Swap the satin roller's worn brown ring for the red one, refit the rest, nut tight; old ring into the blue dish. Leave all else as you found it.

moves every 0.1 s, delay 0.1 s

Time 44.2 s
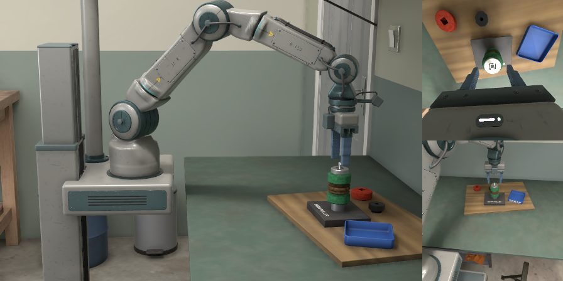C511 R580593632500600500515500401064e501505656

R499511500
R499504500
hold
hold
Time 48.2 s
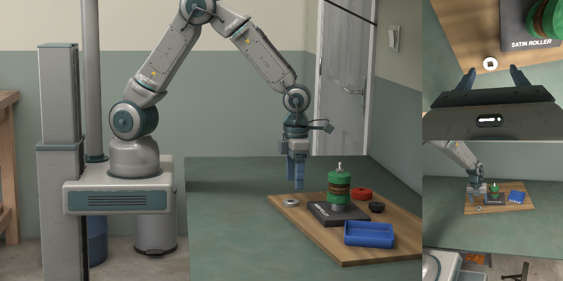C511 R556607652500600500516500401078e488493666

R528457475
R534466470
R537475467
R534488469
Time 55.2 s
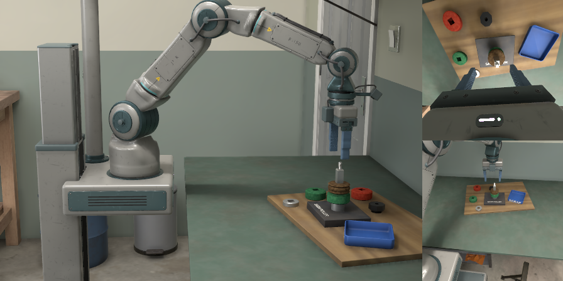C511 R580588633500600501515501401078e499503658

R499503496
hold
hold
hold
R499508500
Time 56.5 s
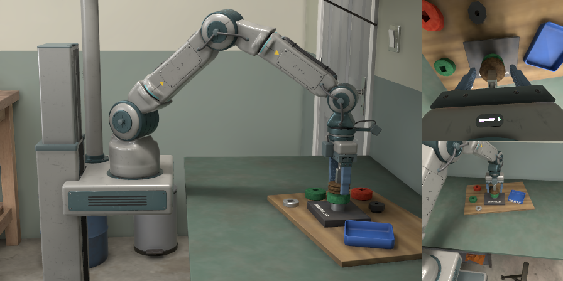C511 R580609632500600500515500401078e505509655

R499501500
hold
R499500500500500500474
hold
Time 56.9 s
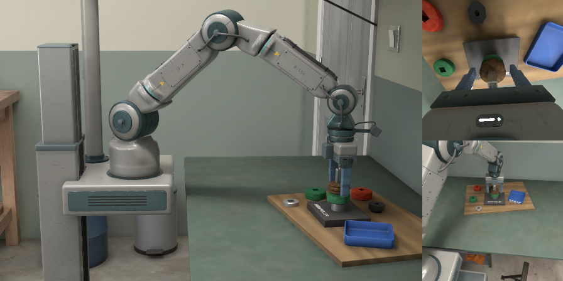C511 R580609632500600500515500401059e505510655

hold
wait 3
R499492500500500500505
R499483500
R499471500
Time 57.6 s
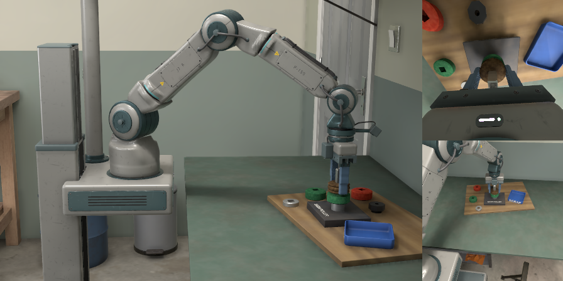C511 R580608632500600500515500401055e504508655

R499463500
R499459500
R500459498
R501466492500501500500
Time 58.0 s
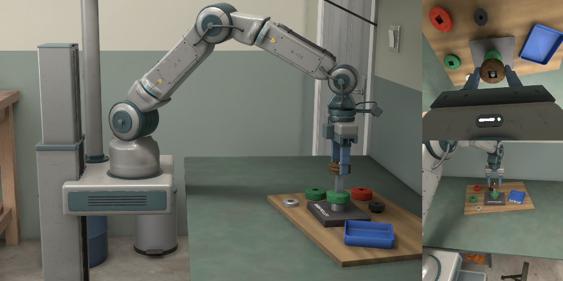C511 R580593632500600500515500401055e500504657

R503475482500503500500
R507492468500506500500
R511506456500508500500
R512520450500511500500
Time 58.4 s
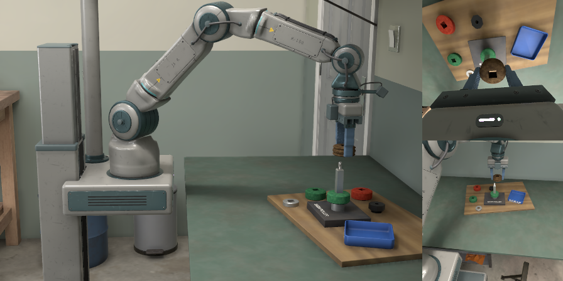C511 R583585623500600500510500400055e503509653

R511528449500512500500
R510535453499512500500
R510539457499512500500
R509543464500511499500
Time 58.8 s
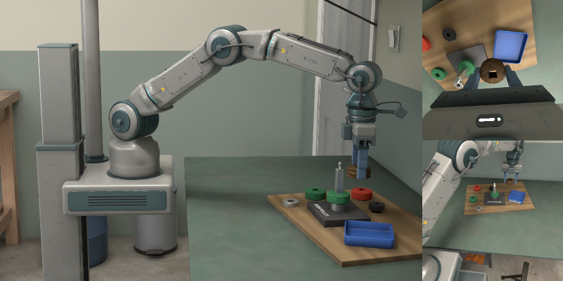C511 R588596603499600500493500400055e512526642

R506544471500510499500
R503537482499507499500
R501527491499504500500
R500514497
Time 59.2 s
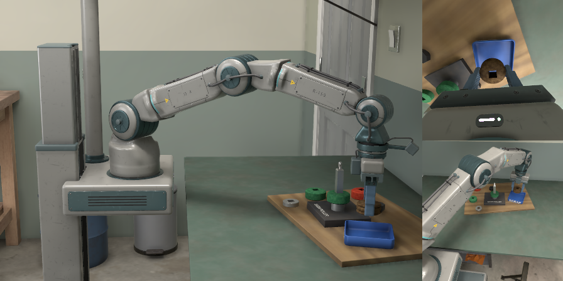C511 R591613593500600500481500402055e516539637

R499507499
hold
hold
hold
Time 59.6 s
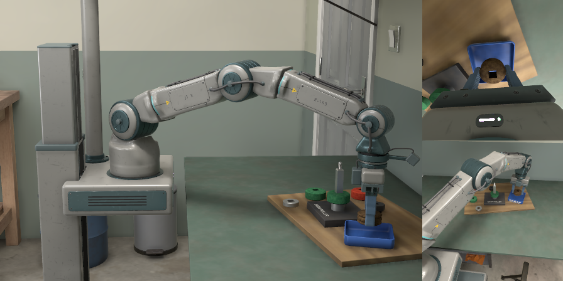C511 R591616592499600500480500402055e516540637

hold
R499506501500500499500
R499512500
R499520500
R499523500
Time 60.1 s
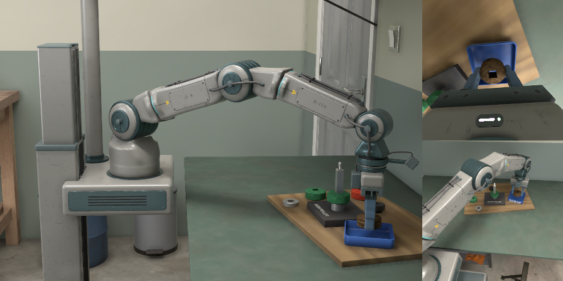C511 R591620592500600500480500402055e517541636

R498519500
R499510500500500500512
hold
hold
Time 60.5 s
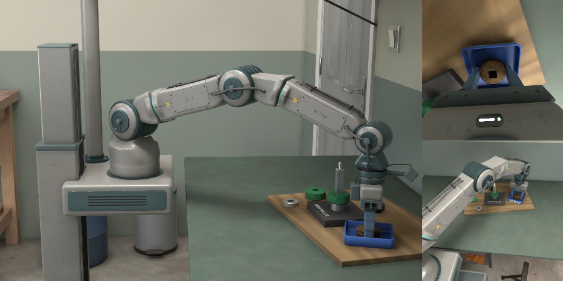C511 R591625593500600500480500402067e517544636

hold
hold
R499500500
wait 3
R499497500
R499489500
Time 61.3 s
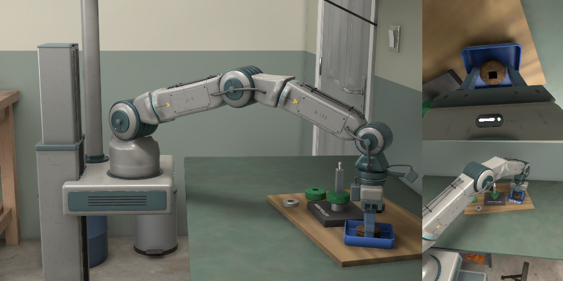C511 R591625593500600500480500402067e517544636

R499481502500500500512
R500477510500498500500
R503478521500495500500
R506483537500491500500
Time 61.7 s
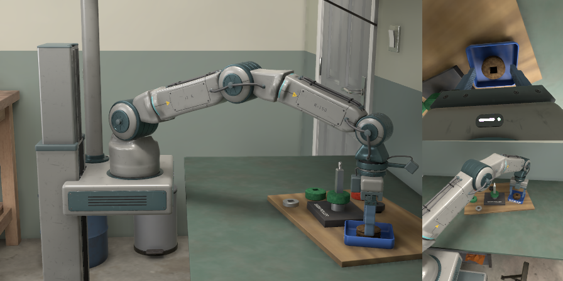C511 R591618595500600500482500402079e516538639

R508489550500488500500e499475520
R509493557500485500500e500478522
R510496558500483500500e501482525
R510499558500482500500
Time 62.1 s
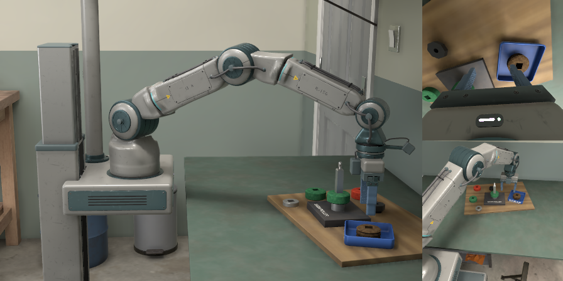C511 R595614615500600500500500400079e516528648

R510501558501482500500
R509502558501482500500
R510503558500482500500
R510503558500482500500
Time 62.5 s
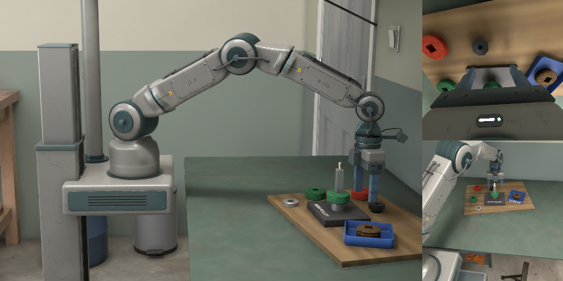C511 R599614639500600500526500403079e518524658

R510504558500484500500
R509504553500486500500
R507505548500489500500
R505504534501493500500
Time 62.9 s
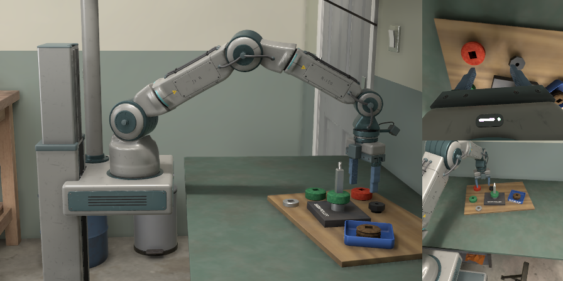C511 R603616663500600499547500412079e521524667

R503502520
R501501510500499499500
R500500507500499499500
hold
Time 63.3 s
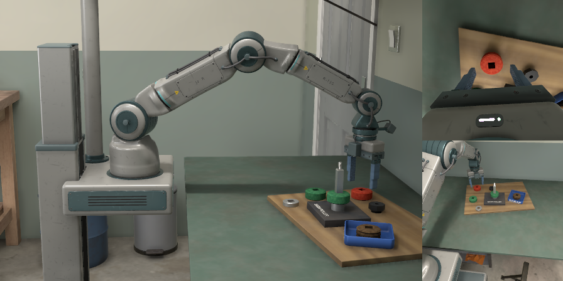C511 R604617671500600500551499414079e522524670

hold
hold
hold
R499504499
